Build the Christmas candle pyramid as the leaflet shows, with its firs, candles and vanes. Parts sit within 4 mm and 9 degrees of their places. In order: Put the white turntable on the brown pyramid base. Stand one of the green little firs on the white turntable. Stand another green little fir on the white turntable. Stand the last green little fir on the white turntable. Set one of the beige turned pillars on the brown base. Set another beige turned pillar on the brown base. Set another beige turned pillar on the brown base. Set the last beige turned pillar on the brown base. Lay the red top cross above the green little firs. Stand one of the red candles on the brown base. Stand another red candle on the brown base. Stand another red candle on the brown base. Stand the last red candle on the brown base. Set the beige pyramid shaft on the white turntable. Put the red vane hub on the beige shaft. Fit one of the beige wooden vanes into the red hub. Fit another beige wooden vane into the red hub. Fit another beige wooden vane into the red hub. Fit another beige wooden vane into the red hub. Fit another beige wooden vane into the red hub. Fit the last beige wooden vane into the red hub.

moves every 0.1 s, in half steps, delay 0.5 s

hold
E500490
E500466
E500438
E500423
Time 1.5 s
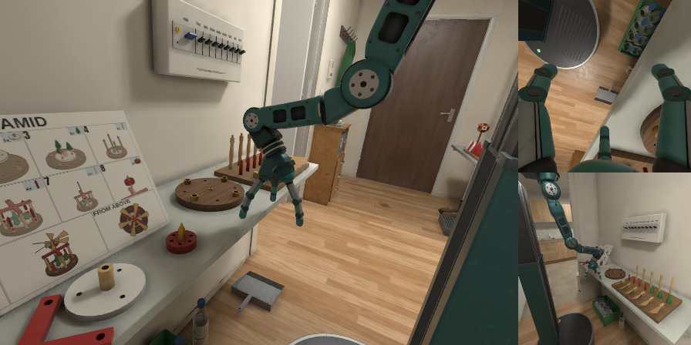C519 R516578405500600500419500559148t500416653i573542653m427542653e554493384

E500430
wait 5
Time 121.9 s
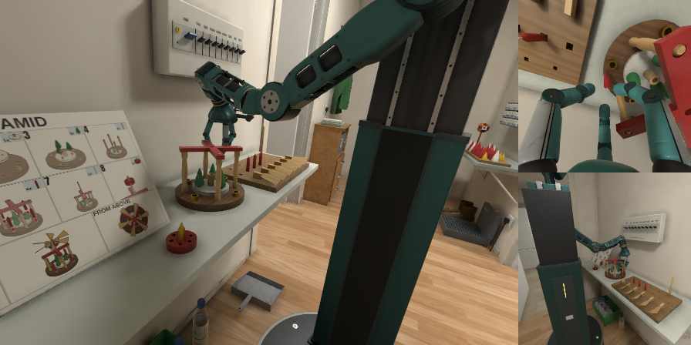C519 R471554465499600501437500422034t500474652i522512652m478513652e513507411

R500506500501500498500
R500522500
R500536500
R500538500
R500534500
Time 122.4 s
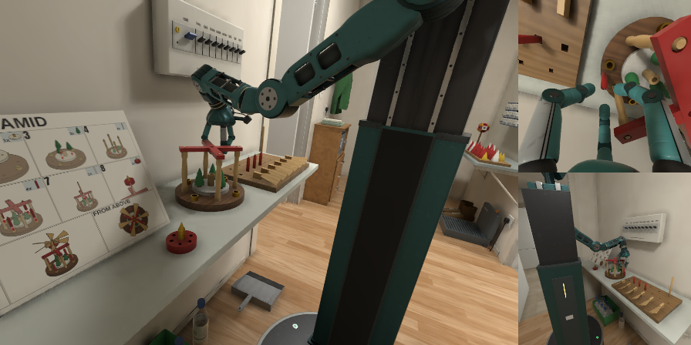C519 R470555464500600500436499423034t500474652i522512652m478513652e512505411

R499526502
R500518500
hold
hold
hold
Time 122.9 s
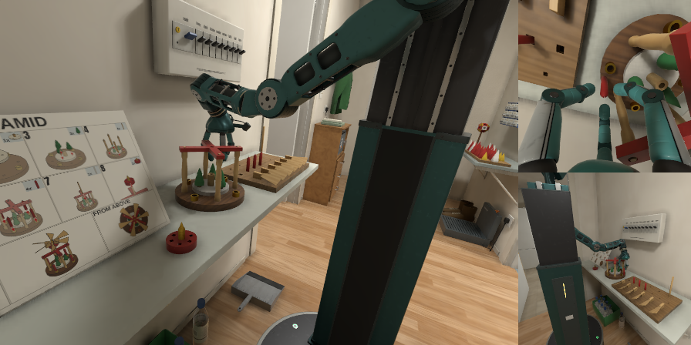C519 R470562464500600500436500423034t500474652i522512652m478513652e512505411

Rt500504500i497498500m504498500
Rt500509500i492495500m509495500
Rt500511500i490494500m510494500
Rt500507500i494497499m506497499
Rt500509496i488493493m513493493
Rt500502500i497499500m503498500
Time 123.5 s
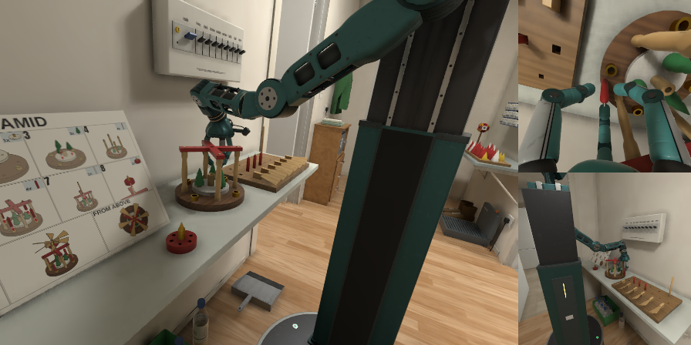C519 R470566464500600500436500423034t500474652i522512652m478513652e512505411

Rt500505498i494496497m506496497
Rt500515492i481489488m519489488
Rt500525484i470483475m530483475
Ri471483476
Ri472484477m528484477
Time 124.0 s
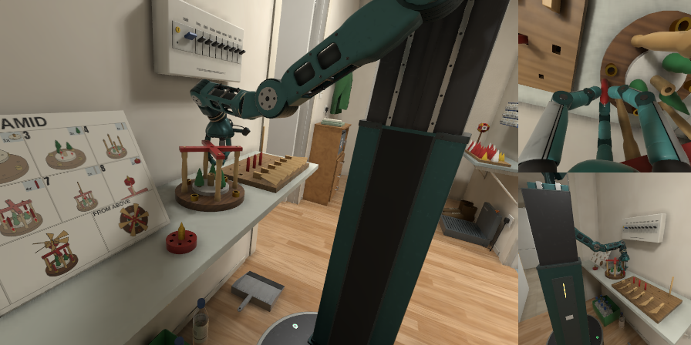C519 R470566464500600500436500423012t500486652i512507651m488507651e512505411

hold
Rt500524485i471483477m529483476
Ri471483476
hold
hold
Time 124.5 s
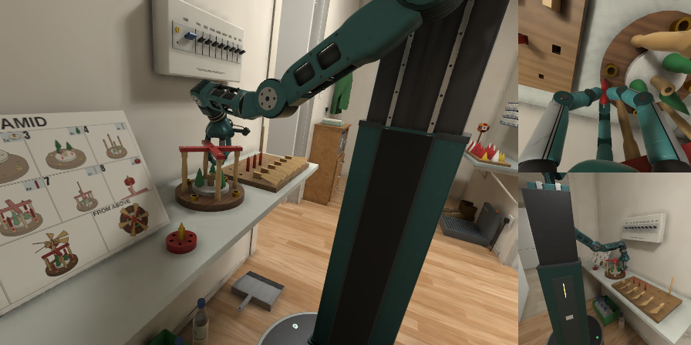C519 R470566464500600500436500423007t500487651i510506650m490506651e512505411

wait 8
R502492501
R502472501
R503452503501498502500
R507440504503494503500
R512434501503488505500i472483477
R511424497503480505500
R508416488505470505500
R497408474505460505500
R483410462505454504500
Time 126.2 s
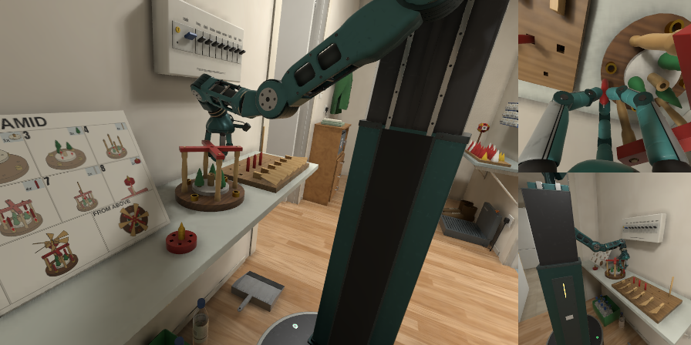C519 R470560465500600500436500423007t500488651i510506650m490506651e512506411

R472426459506454502500
R465448460504458499500
R462470463502462499500
R459488466501466498500
R456506470501470498500
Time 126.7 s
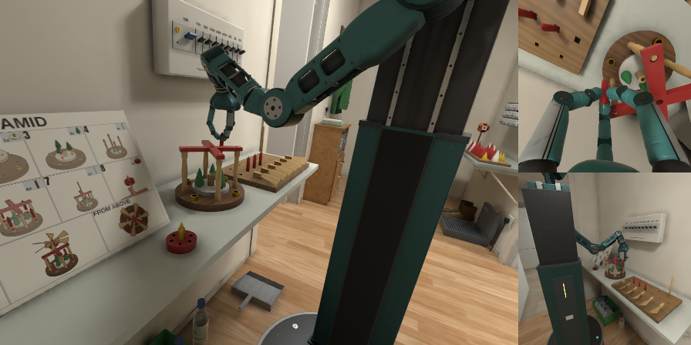C519 R472540462494600504455501411007t500488651i510506650m490506651e515510409

R455520473501472498500
R451538476499474496500
R449552482496478493500
R449566490496482493500
R459568499496488493500
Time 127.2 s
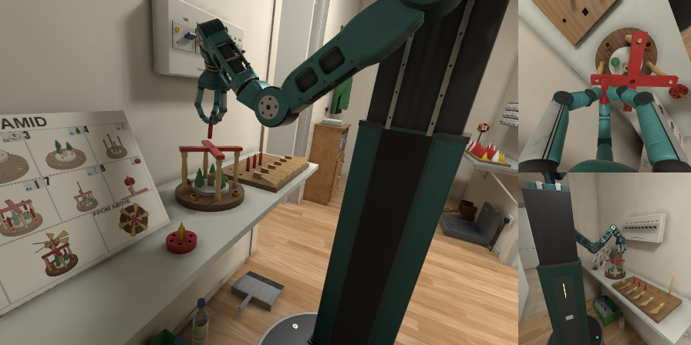C519 R463527452493600505490504401007t500488651i510506650m490506651e511509404

R475562500
R489544501
R498522499500500500500
hold
R500498500
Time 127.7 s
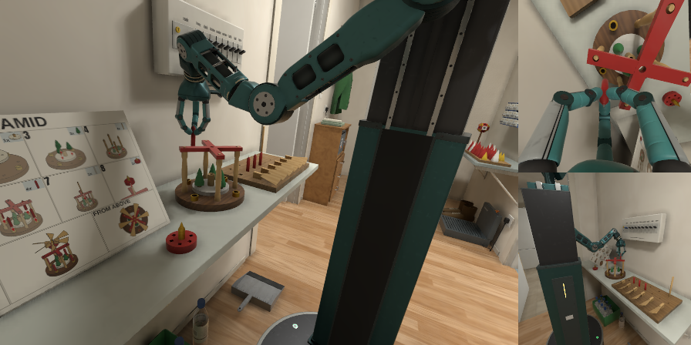C519 R451538447498600502512502401007t500488651i510506650m490506651e508508401

hold
R499506502
R499522502i472483477m528483476
R499536502i472482477m528483476
R501542502i472482477m528482476
